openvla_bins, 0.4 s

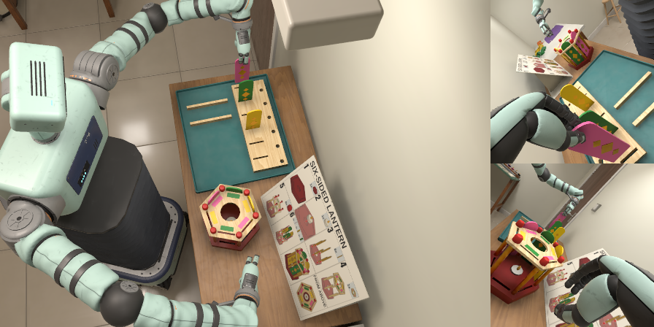R 11 295 1221, 3 8 100, 29 -96 6, 25, tips 13 21 104, 18 58 105, 3 59 105. L -11 -351 1469, -2 32 95, -24 -92 31, 0, tips 13 -33 105, 20 -46 106, 6 -46 105. Base. Camera 1439, 2 -39 -92

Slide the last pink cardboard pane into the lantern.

128 128 128 128 128 128 80 128 128 128 128 128 128 128 128 128 130 117 53 125 123 114 0 128 128 128 128 128 128 128 128 128 128 128 128
